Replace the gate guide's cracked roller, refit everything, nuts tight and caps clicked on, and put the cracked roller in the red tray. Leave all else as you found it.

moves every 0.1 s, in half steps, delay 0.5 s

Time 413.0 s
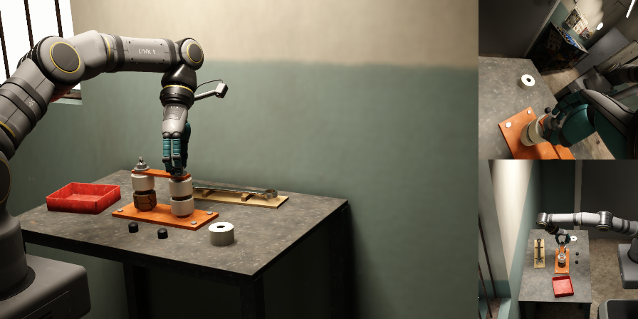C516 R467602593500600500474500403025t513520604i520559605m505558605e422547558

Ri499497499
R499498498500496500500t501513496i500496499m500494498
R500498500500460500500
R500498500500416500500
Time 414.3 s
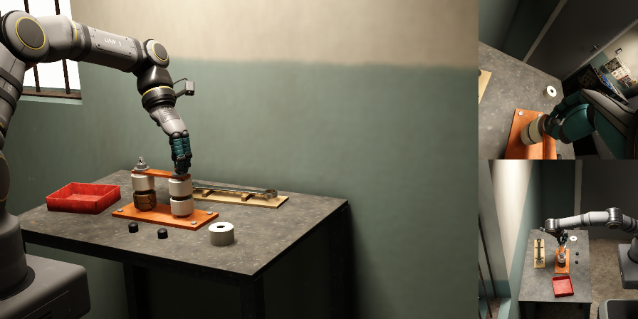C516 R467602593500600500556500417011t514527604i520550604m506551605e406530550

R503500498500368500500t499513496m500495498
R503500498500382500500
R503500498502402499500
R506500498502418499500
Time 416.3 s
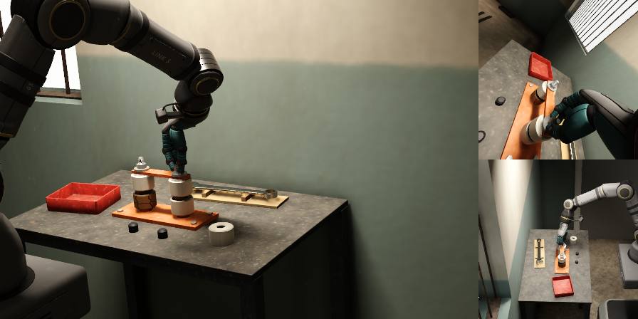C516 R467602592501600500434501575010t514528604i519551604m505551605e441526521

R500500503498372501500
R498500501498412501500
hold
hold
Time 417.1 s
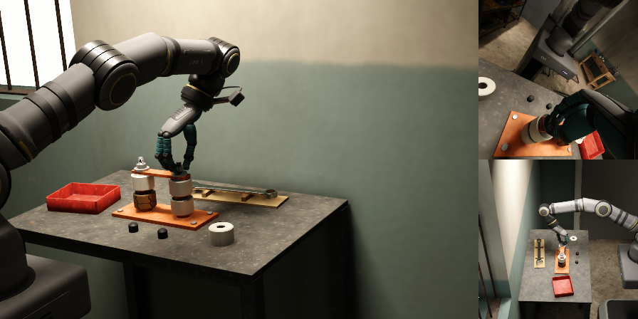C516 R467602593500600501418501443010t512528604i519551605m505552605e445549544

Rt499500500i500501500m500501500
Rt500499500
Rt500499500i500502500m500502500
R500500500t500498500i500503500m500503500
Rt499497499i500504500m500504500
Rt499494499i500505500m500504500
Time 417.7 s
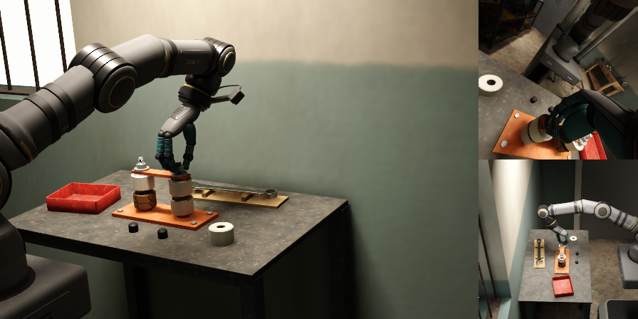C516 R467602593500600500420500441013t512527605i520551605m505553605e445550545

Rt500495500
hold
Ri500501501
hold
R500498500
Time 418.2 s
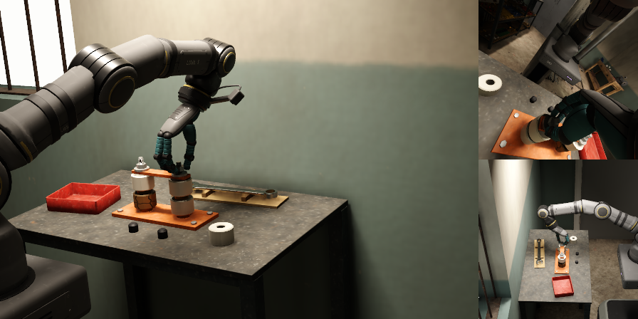C516 R467602593500600500419500441019t512524604i520555605m505556605e445550545

R500498500500532500500
R500498500500574500500
R502498499500614500500
R502498499500634500500
R502498499501640502500
R499498498501642502500
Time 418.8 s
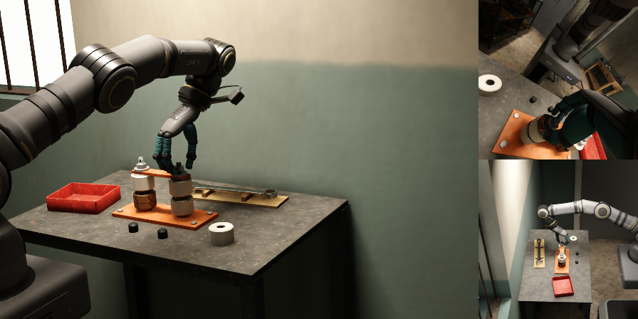C516 R467602593500600500419500441026t512520605i520558606m505558605e445550545

R500498497501642502500
R500498497501642502500
R502498499501642502500
R502500499500642500500
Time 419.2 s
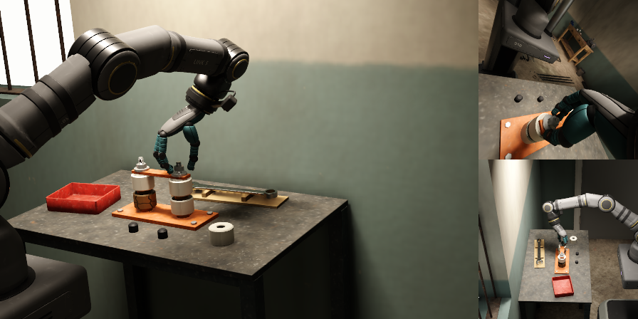C516 R467602593501600500400501497026t512520605i520558606m505558605e448543536

R502500499500642500500
R503500498502642499500
R503500498502626499500
R502498499502606499500
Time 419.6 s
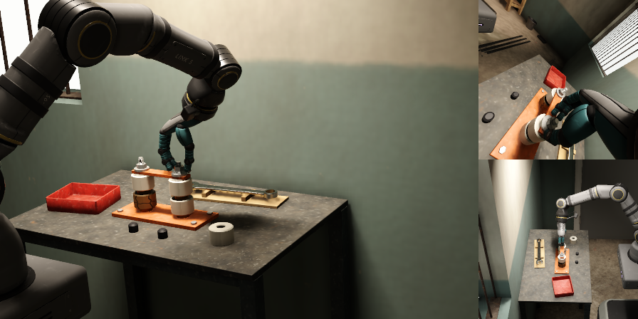C516 R467602593500600500428500570026t512520605i520558606m505558605e443528522

R502498499500588500500
R501498502500580500500
R500498503502576499500
R500498503502574499500
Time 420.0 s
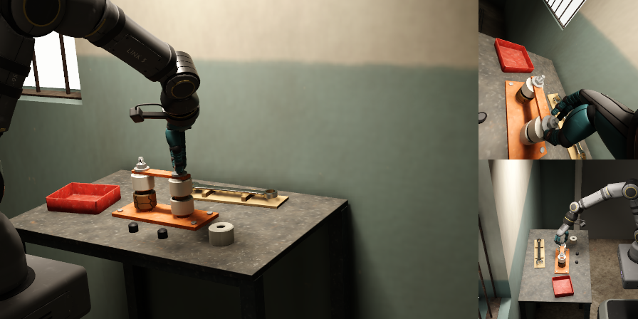C516 R467602593500600499501501600026t512520605i520558606m505558605e428516515

R500498503502572499500
R501498502500576500500
R502498503500594500500
R504498502502614499500
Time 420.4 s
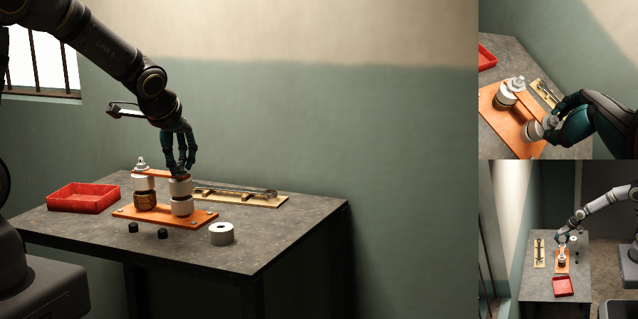C516 R467602592499600499555501584026t512520605i520558606m505558605e415512517

R504496502500632497500
R504496502500640497500
R501498502499642498500
R500502500499642498500
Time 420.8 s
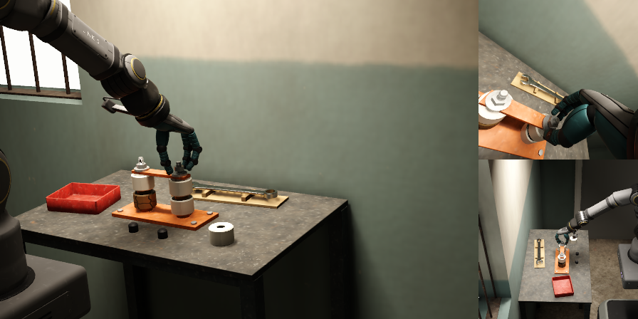C516 R467602592499600499585502553026t512520605i520558606m505558605e409513522

R497502500500640500500
R497502500500640500500
R499502498500640500500
R500502500498640501500
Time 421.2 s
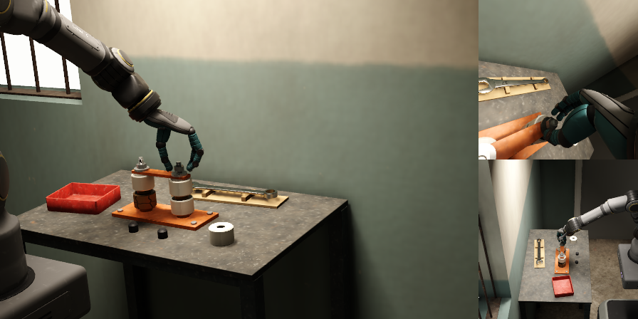C516 R467601593500600500598500480026t512520605i520558606m505558605e405518535

R500502500500640503500
R500500500500632503500
R500498497500596503500
hold
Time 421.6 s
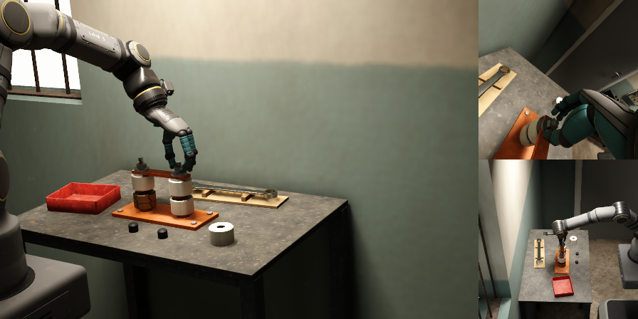C516 R467601593501600501562500421026t512520605i520558606m505558605e406528547

R500498497500518500500
hold
hold
hold
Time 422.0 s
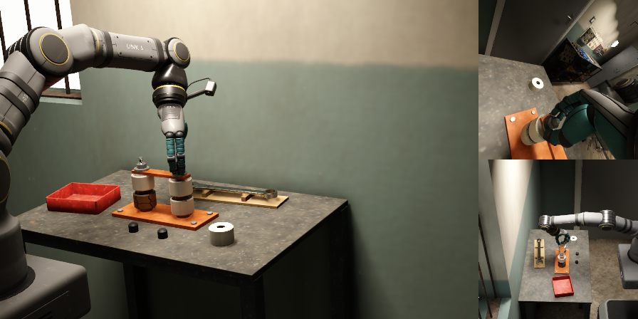C516 R467602593500600500483500402026t512520605i520558606m505558605e421546558

Rt500506500i500494500m500495501
Rt500511500m500490501
Rt500506500i500494500m501495500
Rt500505500i500494500m500494500
Rt500503499i500497499m500497498
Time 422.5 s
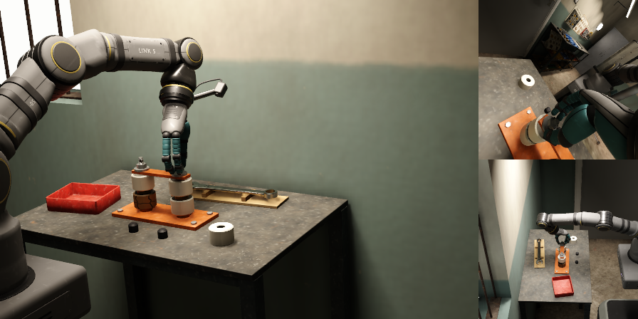C516 R467602593500600500475500403026t512520605i520558606m505558605e423547558

Rt501509497i499496498m500494497
Rt501511496i499496498m500494497
hold
R503498500500478500500t501511497i500495499m499493498
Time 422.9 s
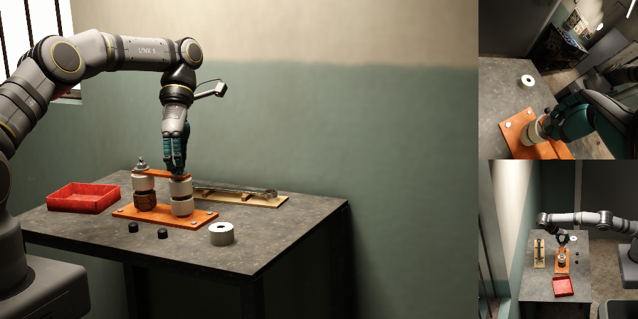C516 R467602593500600500475500403014t512526605i520553606m505552606e423547558

R503498500500434500500
R500498500500394500500
R500498500500368500500
R499498498500360500500
R502498499500358500500t499511497m500493497
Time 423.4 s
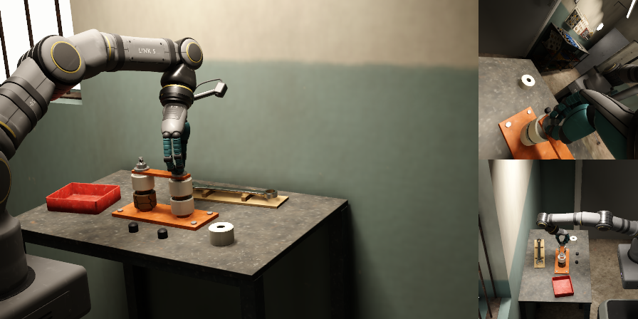C516 R467602593500600500475500403012t513527604i520551605m506552606e423547558

R502498499499358498500t499513495i499496498m500492496
R502498499499360498500t499515495i499495498
R500498497499360498500i499496499
R500498497500360500500i499497499
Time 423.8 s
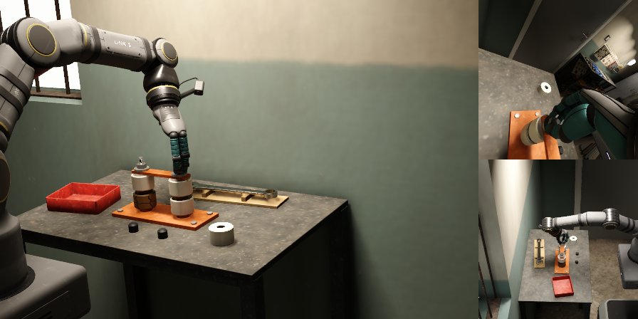C516 R467602593500600500531500405010t514528604i520549605m504551606e414539556

R500500497500362500500
R500500497500366500500
R500500497500376500500
R503500498500394500500t497514495
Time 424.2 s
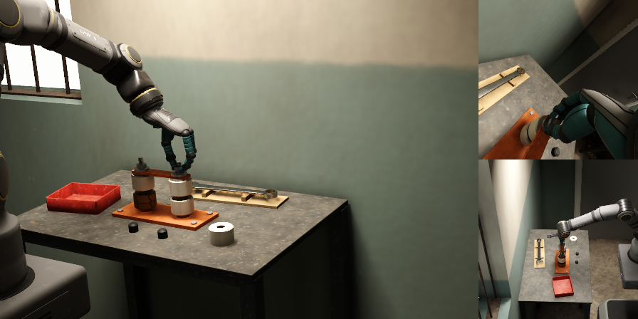C516 R467602593500600500590500456009t514527604i520548604m504550605e404524543

R506498498500412500500
R506500498500424500500
R506500498500428500500
R506500498501428502500
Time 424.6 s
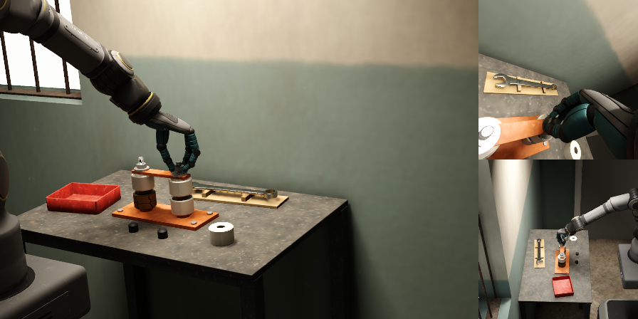C516 R466602593500600499595500532009t515528604i520549605m504551605e405515527

R507500500501426502500t496512495i499494498
R507500500502422503500
R506498501502406503500
R506498501502386503500
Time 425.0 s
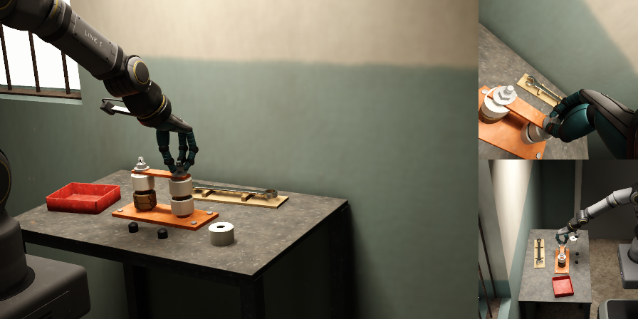C516 R466602593500600499566501575009t515529604i520550605m504551606e411512519

R506498501502370503500
R507498502501362504500
R506498501501360504500
R506500501501360504500
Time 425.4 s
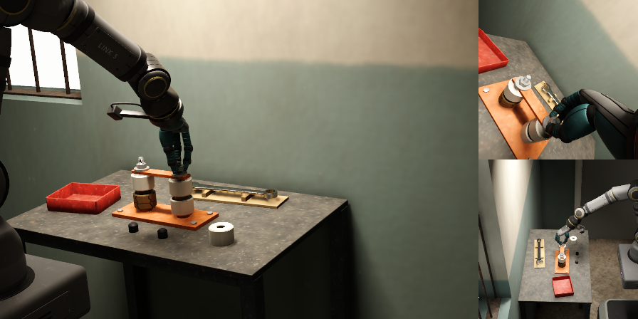C516 R466602592501600498528501596009t514529604i520550605m504551606e418513516

R506500501500360503500i499496499
R504500502500360503500
R504500502500360503500
R504500502500360503500
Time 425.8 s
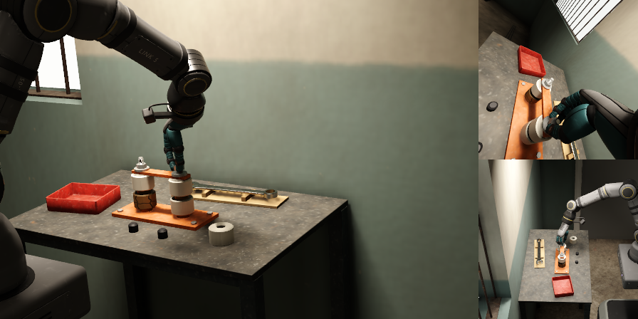C516 R466602592502600499458501591009t514528604i520549605m504551605e432518517

R504500502498360501500
R501500502498362501500
R501500502497396502500
R501500502497440502500
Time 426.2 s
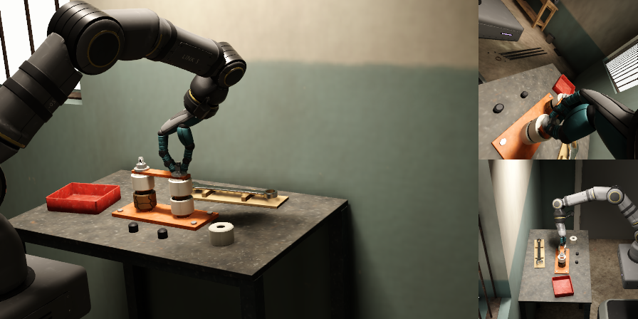C516 R467602592501600500405501533009t514528604i520549605m504551605e445532526

R500500500
hold
hold
hold
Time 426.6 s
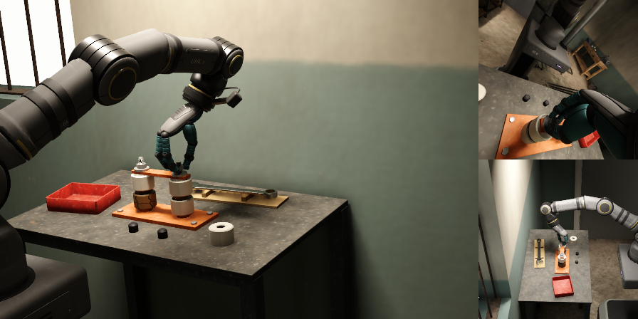C516 R467602593501600501410501456009t513528604i520549605m504552606e447546540

Rt498508498i499497499m500494498
Rt500501500i500499500m500499500
Rt500499500i500501500m500501500
Rt500499500i500502500m500502500
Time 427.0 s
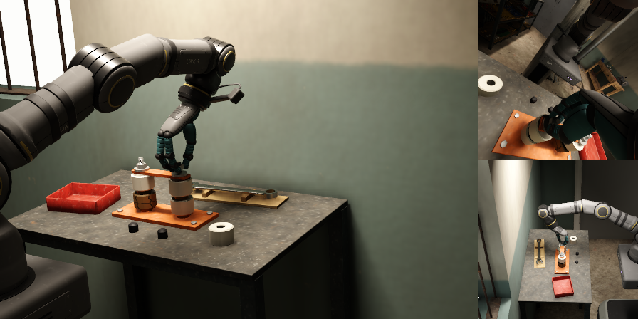C516 R467602593500600500420500441009t512528604i520549605m504552606e445550545

R500500500t500498500i500503500m500502500
Rt500498500i500503500m500503500
R500498500500500500500t500494500i500508500m500505500
hold
Ri500505500m501503499
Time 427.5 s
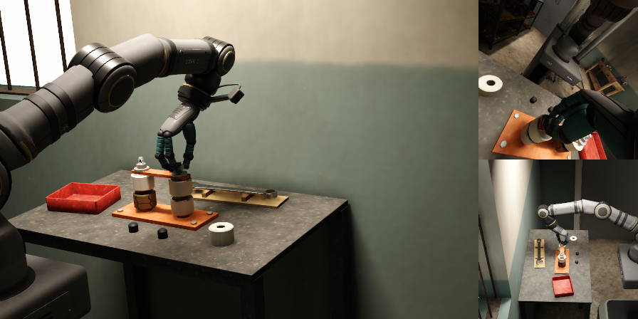C516 R467602593500600500419500441013t513526604i520550605m504553606e445550545

hold
hold
hold
R502498499500516500500
